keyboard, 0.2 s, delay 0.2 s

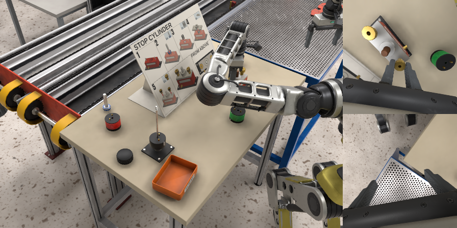R 610 732 1204, 0 100 0, -99 0 -17, 110. L 238 809 1069, 0 100 0, -2 0 -100, 23. Base. Camera 1699, 0 68 73, 100 0 0

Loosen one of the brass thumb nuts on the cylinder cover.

L> d1 i1 q12 x23
